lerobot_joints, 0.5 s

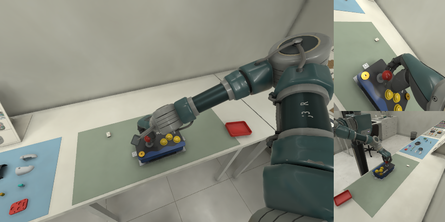R joints 109 45 -130 127 -138 48 -98, 472 -74 101, 0 -1 -100, 92 38 0, 27, tips 13 25 124, 24 67 126, 6 66 125, -11 43 56, -22 42 51. Torso joints 686. Base. Head -20 46. Camera 129 -32 606, 65 -24 -72, -34 -94 0
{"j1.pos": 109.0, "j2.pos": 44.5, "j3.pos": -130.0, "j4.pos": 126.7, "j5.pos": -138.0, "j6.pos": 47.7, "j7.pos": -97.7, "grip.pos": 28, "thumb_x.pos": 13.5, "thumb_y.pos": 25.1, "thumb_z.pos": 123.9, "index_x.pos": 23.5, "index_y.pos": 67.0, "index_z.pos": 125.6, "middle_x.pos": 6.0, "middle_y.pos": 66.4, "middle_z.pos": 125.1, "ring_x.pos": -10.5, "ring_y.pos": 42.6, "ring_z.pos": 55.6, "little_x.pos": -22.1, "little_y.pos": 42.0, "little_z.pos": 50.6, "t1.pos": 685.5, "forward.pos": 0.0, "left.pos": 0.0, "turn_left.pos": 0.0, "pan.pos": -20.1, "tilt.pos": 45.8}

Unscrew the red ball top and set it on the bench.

{"j1.pos": 100.0, "j2.pos": 45.0, "j3.pos": -119.8, "j4.pos": 127.6, "j5.pos": -139.6, "j6.pos": 62.2, "j7.pos": -89.7, "grip.pos": 34, "thumb_x.pos": 13.4, "thumb_y.pos": 21.6, "thumb_z.pos": 124.1, "index_x.pos": 23.9, "index_y.pos": 70.5, "index_z.pos": 125.7, "middle_x.pos": 5.0, "middle_y.pos": 69.6, "middle_z.pos": 125.2, "ring_x.pos": -10.7, "ring_y.pos": 42.8, "ring_z.pos": 55.4, "little_x.pos": -21.7, "little_y.pos": 42.0, "little_z.pos": 50.5, "t1.pos": 688.2, "forward.pos": -0.1, "left.pos": 0.0, "turn_left.pos": 0.0, "pan.pos": -20.2, "tilt.pos": 45.8}
